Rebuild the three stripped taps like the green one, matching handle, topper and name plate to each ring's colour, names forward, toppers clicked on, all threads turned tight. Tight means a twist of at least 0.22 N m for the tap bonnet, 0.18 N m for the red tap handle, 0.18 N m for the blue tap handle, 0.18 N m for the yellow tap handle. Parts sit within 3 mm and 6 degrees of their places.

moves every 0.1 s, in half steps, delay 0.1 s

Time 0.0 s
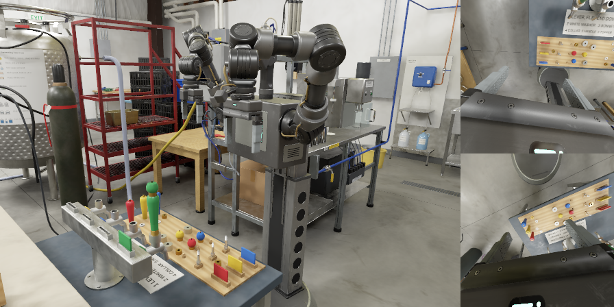C515 R459554573500600500559500419110e457469641 L506553460500600500441500581110e564486485

hold
R500496500 L500496500
R500490500e500490500 L500490500e500490500
R500478500e500478500 L500478500e500478500
R501468502e499466498 L501468502e502466499
R501458502e500460500 L501458502e500460500
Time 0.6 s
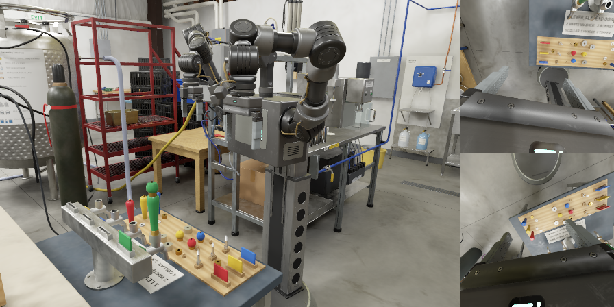C515 R459551573500600500559500419110e458467641 L506550460500600500441500581110e564484485

R500450500e503456503 L500450500e498454504
R500448500e505454503 L500448500e497452505
R498450501e504454502 L500448500e498452504
R498454501e500456500 L500454500e498456501
R500458500e497458500 L500458500e500458497
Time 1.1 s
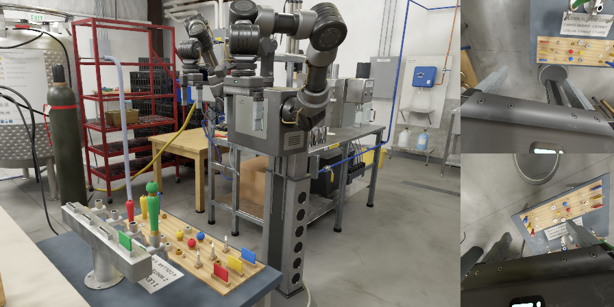C515 R459538573500600500559500419110e458456641 L506537460500600500441500581110e563472486

R500460500e499458498 L500460500e502458499
R500458500e500456500 L500458500e500456500
R500454500e501456502 L500454500e498456501
R501458502e500458500 L500456503e500458500
R501460502e499458498 L500460503e502458499
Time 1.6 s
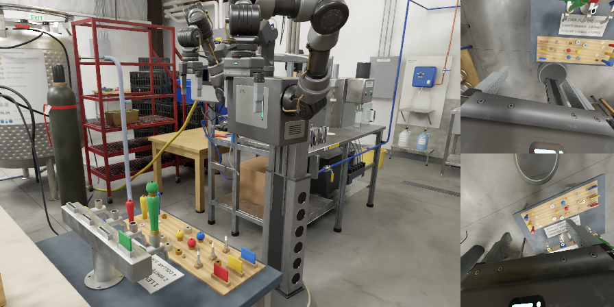C515 R459526573500600500559500419110e458442641 L506525460500600500441500581110e563459486

R500458500e499456498 L500458500e502458499
R500456500e500456500 L500456500e500456500
R500456500e500456500 L500456500e500456500
R500458500e500458500 L500458500e500458500
R500458500e500458500 L500458500e500458500
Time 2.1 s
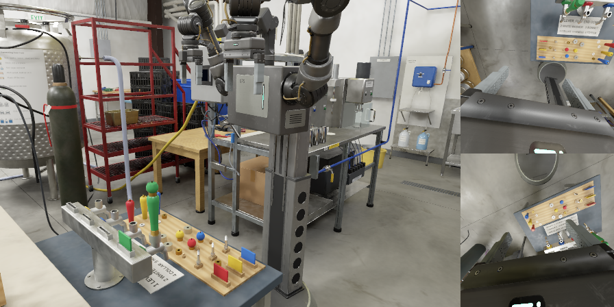C515 R459516573500600500559500419110e458433641 L506515460500600500441500581110e563450486

R500458500e500458500 L500458500e500458500
R500460500e500458500 L500460500e502460499
R500458500e500458500 L500458500e500458500
R500458500e498458501 L500458500e500458500
R501462502e497458500 L501462502e502460496
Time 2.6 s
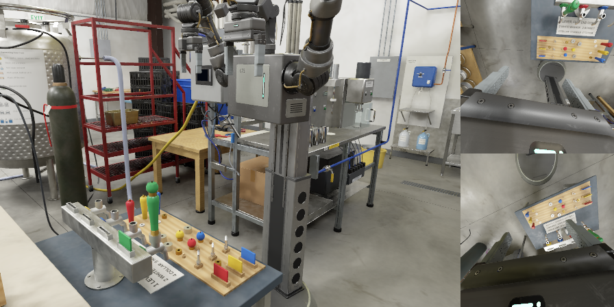C515 R459505573500600500559500419110e458423641 L506504460500600500441500581110e563439486

R500470503e493460498 L501470502e504464492
R500482500e495474497 L500482500e502476493
hold
R500498500
hold
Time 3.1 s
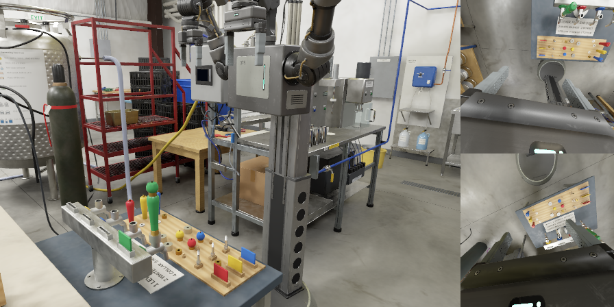C515 R459500573500600500559500419110e457415640 L506499460500600500441500581110e564432484

hold
hold
B500500501
B499500509
B498500524
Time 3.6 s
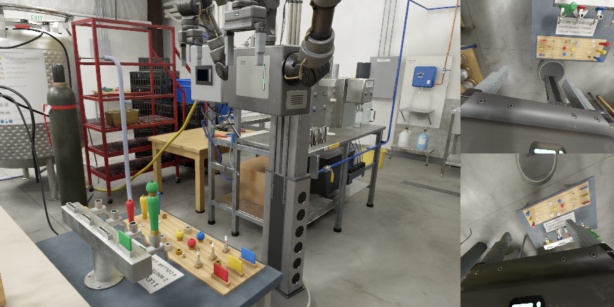C515 R459500573500600500559500419110e457415641 L507499460500600500441500581110e564432484

L504498499 B497500540
R506498495 B495500553
L510500497 B494500562
B494500569
B494500570
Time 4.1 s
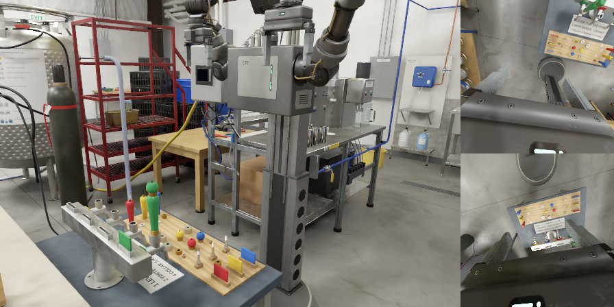C515 R472500557500600500574500433110e456415623 L542499456500600500426500567110e593432492

B493500569
B494500563
B495500554
B496500541
B497500527
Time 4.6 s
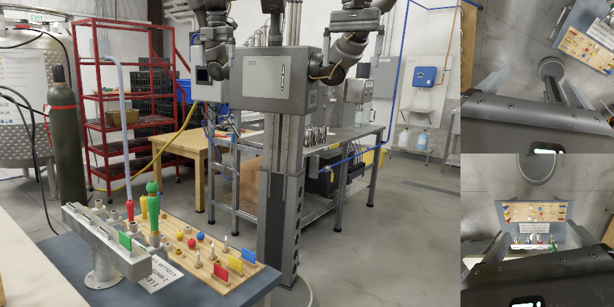C515 R487500545500600500587500450110e457415606 L577499460500600500413500550110e617432505

R496500501 L494500499 B500500513
L490498500 B508500509
R491502502 B522500517
R493504495 L495502494 B537501531
R497504484 B548502540
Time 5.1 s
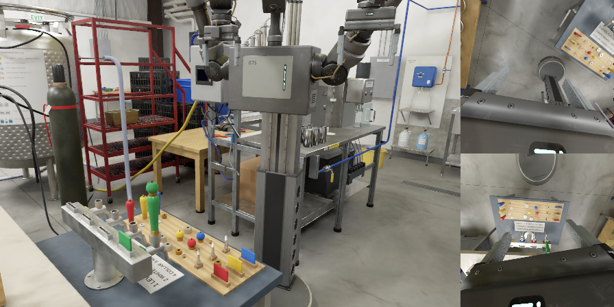C515 R490499538500600499590500456110e457415596 L585498460500600499410500544110e623432507

B550502541
B545501536
B533501527
B517500515
L498486530
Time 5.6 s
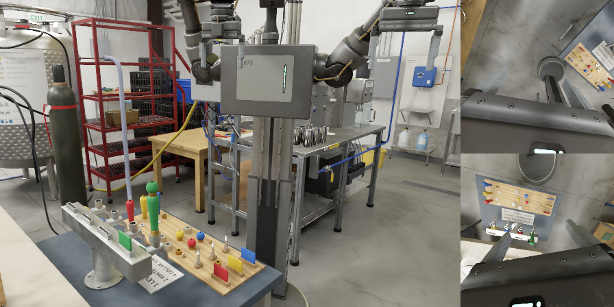C515 R492501502500600502595501469110e451415560 L596500438500600501405500531110e629432496

hold
hold
R501498504
hold
hold
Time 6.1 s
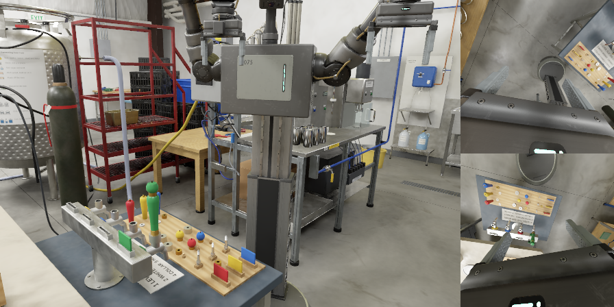C515 R492499510500600499595500469110e451415561 L596498445500600499405500531110e628432496

hold
hold
hold
hold
R501492502500512500500
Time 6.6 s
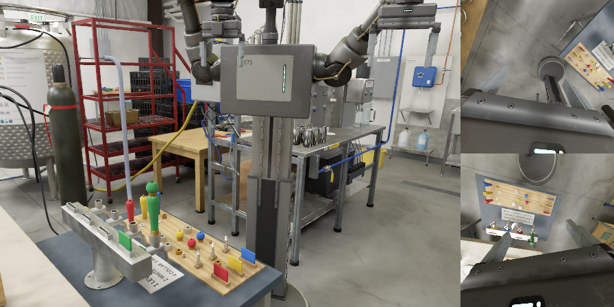C515 R492500507500600500595500469110e451415560 L596498443500600500405500531110e628432496

R501492492500524500500
R502510490500536500500
R506538498500546500500
R509578508500564500500
R512610511500580500500e486540429
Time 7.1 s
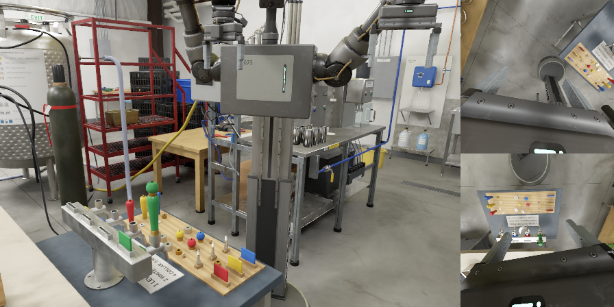C515 R493504506500600500582500442110e450416558 L596499442500600500405500531110e628432496

R511626507500590500500e494548417
R511632501500594500500e502554411
R512634498499596498500e508564408
R510634500499596498460e513572409
R507632502500596500460e516580409
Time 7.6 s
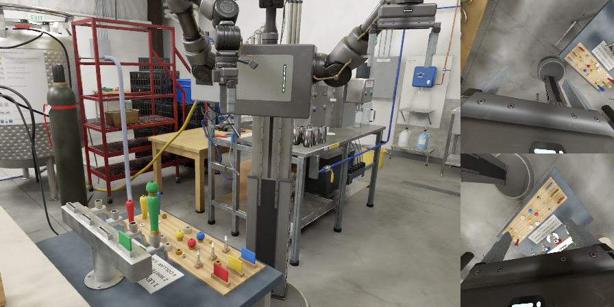C515 R496541508500600500506500400106e450433532 L596499442500600500405500531110e628432496

R504630505500596500460e520588411
R503630503500594500460e520598417
R503630500497594500460e518606424
R502634499498596501465e517616429
R500634497500596500500e501632438
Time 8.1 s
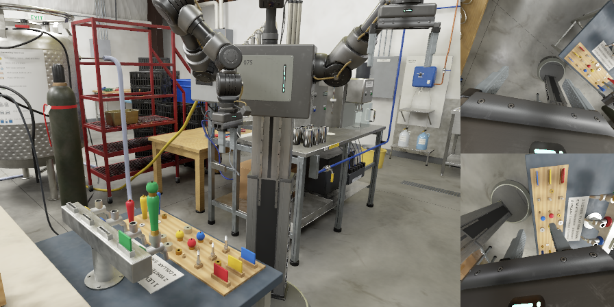C515 R497571508500600500435500424041e454453514 L596499442500600500405500531110e628432496

R497634497500596500500e483656447
R497632500497594500500e467668463 L498500501
R497632500497594500500e468672480
R497632500500594500500e475660495
R499630498500596500500e487644506
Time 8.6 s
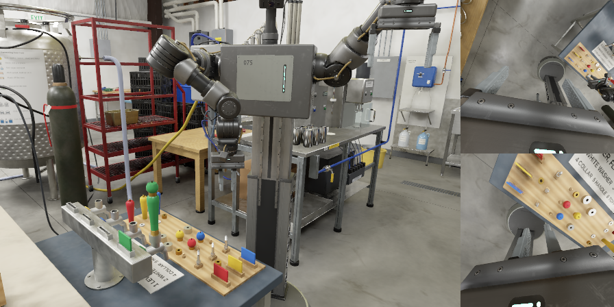C515 R496610508500600501400500507028e449501502 L596499442500600500405500531110e628432496

R502628499498594501500e487644519
R500614500498582501500e484634528
R497596500498568501500
R496568498498544501500
R499540498499522498500
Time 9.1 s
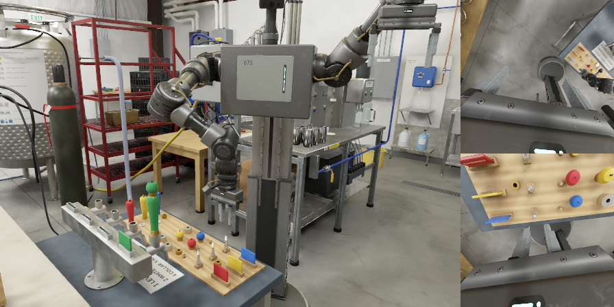C515 R496636508500600501424499565028e447528507 L596499442500600500405500531110e628432496

R500516500499508498500
hold
hold
hold
hold
R500500500
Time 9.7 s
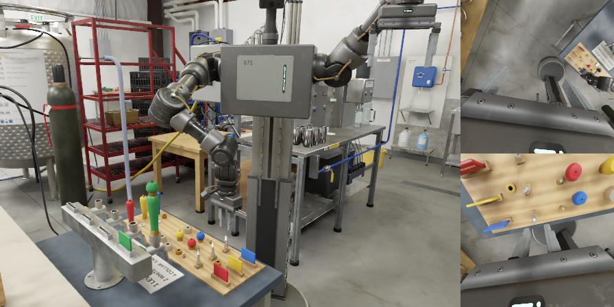C515 R496639508500600500428500569028e447533509 L596499442500600500405500531110e628432496

hold
hold
R499518493
R499536486
R498546488e507538515
R498546494e502548522
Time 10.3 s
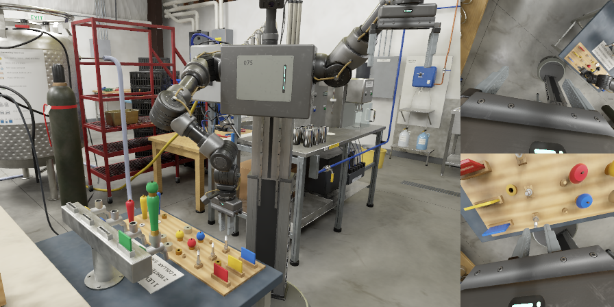C515 R496645505500600500428500569028e448537510 L596499442500600500405500531110e628432496

R499538498
R500528500
hold
hold
R500500500
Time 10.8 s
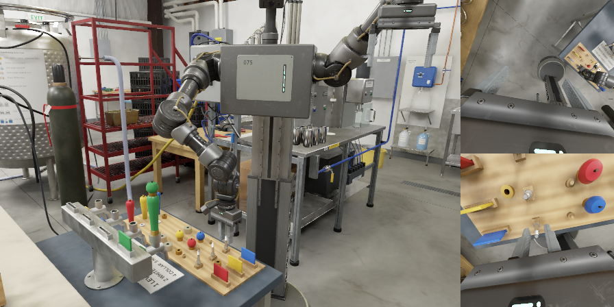C515 R496651505500600500428500569028e449543513 L596499442500600500405500531110e628432496

R499500498500500500472
hold
hold
hold
hold
hold
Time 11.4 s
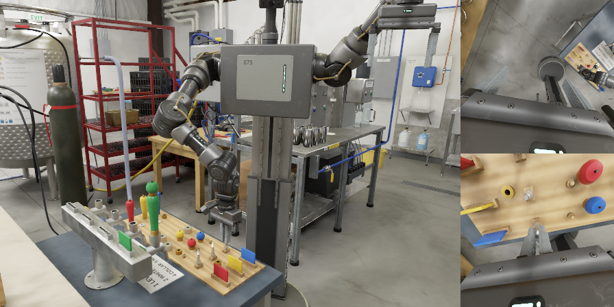C515 R496651505500600500428500569008e449543513 L596499442500600500405500531110e628432496

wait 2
R500478503
R497454500
R484428493
R465414482
R439416473500498500500
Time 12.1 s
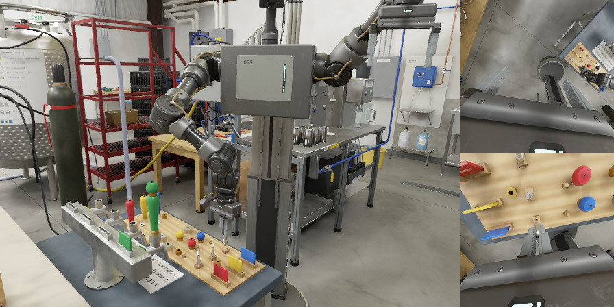C515 R495643505500600500428500569008e445537511 L596499442500600500405500531110e628432496

R417424462
R406430458e428426513
R402434456502498499500e431426517
R402438456500496500500
R399442456
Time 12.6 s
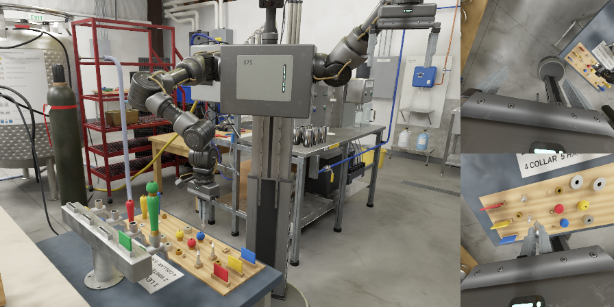C515 R475623495501600500427500568008e428518513 L596499442500600500405500531110e628432496

R399444456501498502500
R396448455
R395450454500498500500
R395454454
R396458455500498500500
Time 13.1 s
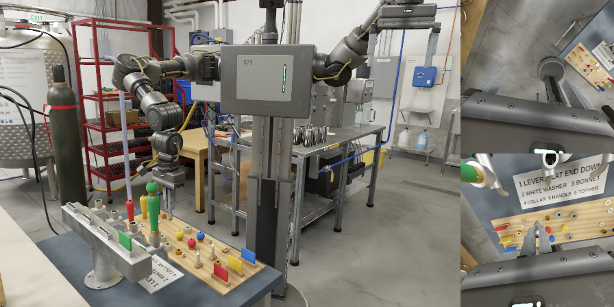C515 R448609483500600501425500566008e414505520 L596499442500600500405500531110e628432496

R402464459
R421480466498498501500
R443496474e499492498
R469512487
R488518495
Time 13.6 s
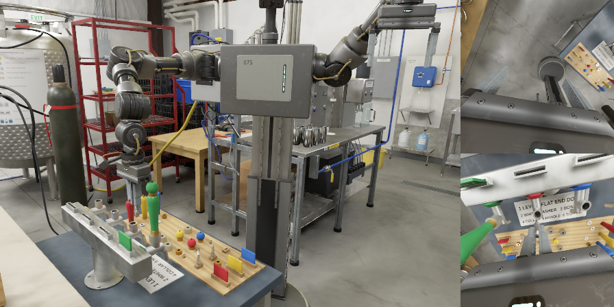C515 R426602474500600500424500565008e410500523 L596499442500600500405500531110e628432496

R498516501
hold
hold
hold
hold
hold
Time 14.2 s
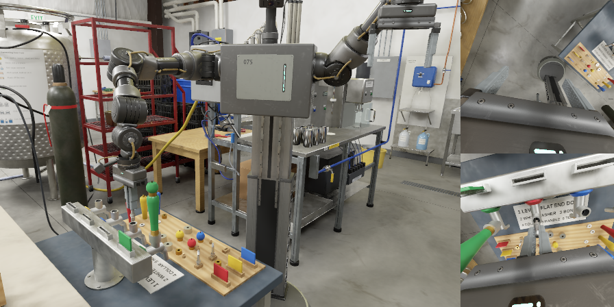C515 R425605473500600500424500565008e411501523 L596499442500600500405500531110e629432496

hold
R502502499
R503506500
R501510502
R501510502
R500510500
R500510500
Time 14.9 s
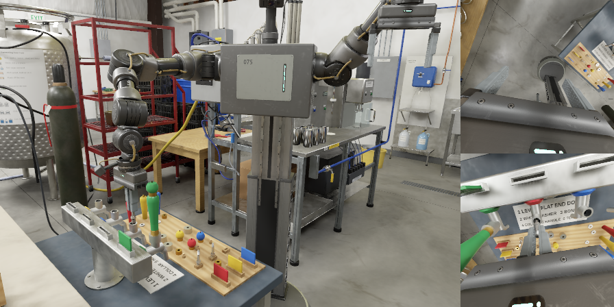C515 R425607473500600500424500565008e411503522 L596499442500600500405500531110e629432496

R501510502
R500510500
R500510500
R498510501
R501510502
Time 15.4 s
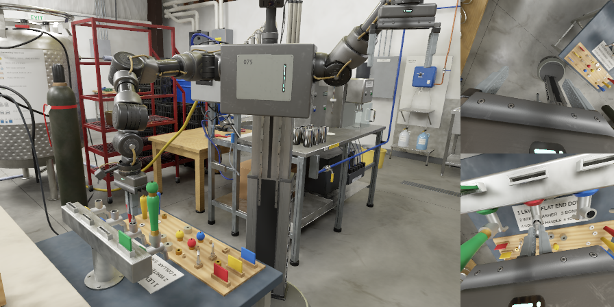C515 R425610473500600500424500565008e412505522 L596499442500600500405500531110e629432496

R500510500
R501510502
R501498502
hold
R500492500
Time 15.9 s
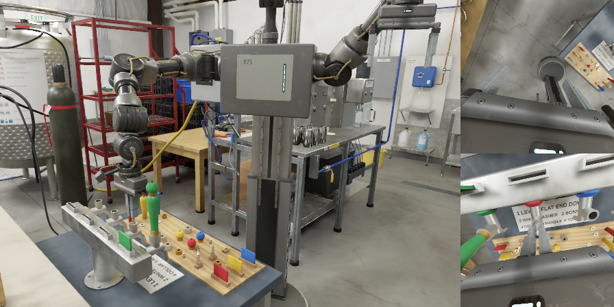C515 R425611473500600500424500565008e412506522 L596499442500600500405500531110e629432496

hold
hold
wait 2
R499502498
hold
R500504500
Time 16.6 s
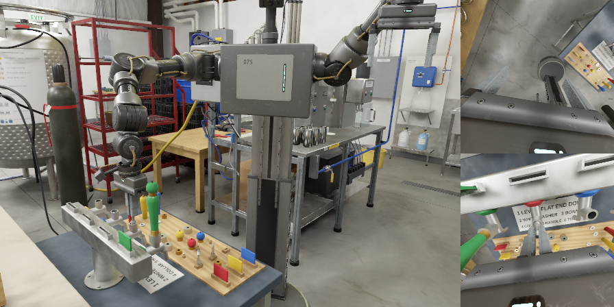C515 R425611473500600500424500565008e412505522 L596499442500600500405500531110e629432496

hold
R501504502
hold
R500504503
hold
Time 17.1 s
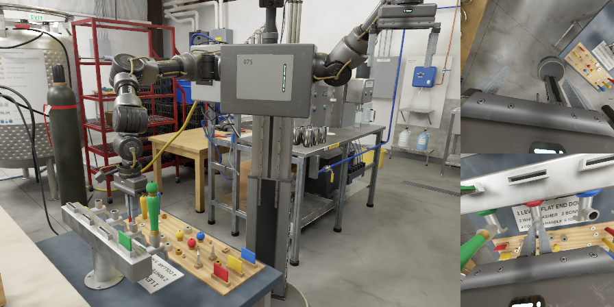C515 R425611473500600500424500565008e412506522 L596499442500600500405500531110e629432496

R498504501
hold
R500504500
hold
hold
